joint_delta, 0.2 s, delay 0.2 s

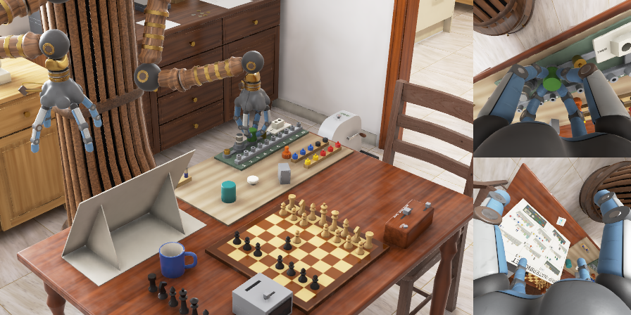R joints 96 78 -90 128 81 -97 -58, 450 -498 1089, 0 0 -100, 0 100 0, 195, tips 0 -110 179, 109 0 179, 0 109 179, -109 0 179. L joints -84 26 107 118 -26 -108 -103, 486 269 823, 0 0 -100, -35 94 0, 31, tips 0 25 178, 24 1 178, 0 -25 178, -25 0 178. Torso joints 442. Base. Camera 2087 -1455 2042, -61 62 -49, 72 70 -1

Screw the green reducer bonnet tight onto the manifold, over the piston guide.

Rt500500500i500500500m500500500r500500500 L505502496501496498509501t500501500i501500500m500499500r499500500 B500500500
